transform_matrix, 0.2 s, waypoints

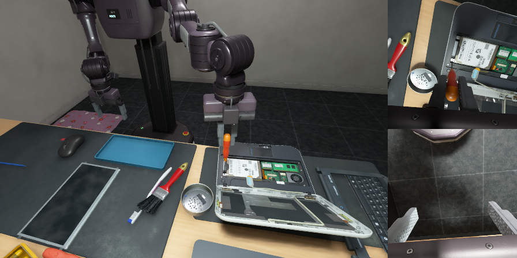R 442 32 770, 0 0 -100, 0 100 0, 110. L 654 535 897, 6 3 -100, -22 98 1, 17. Camera 1023 550 1227, -75 -20 -63, -23 97 -4
right matrix: -1.000 0.000 -0.002 0.442 0.000 1.000 -0.002 0.032 0.002 -0.002 -1.000 0.770; gripper: 0.110
left matrix: -0.974 -0.219 0.061 0.654 -0.217 0.976 0.029 0.535 -0.066 0.015 -0.998 0.897; gripper: 0.017

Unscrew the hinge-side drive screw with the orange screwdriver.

right matrix: -1.000 0.000 -0.001 0.442 0.000 1.000 -0.001 0.032 0.001 -0.001 -1.000 0.770
left matrix: -0.739 -0.671 0.060 0.655 -0.670 0.742 0.026 0.534 -0.062 -0.021 -0.998 0.896; gripper: 0.000
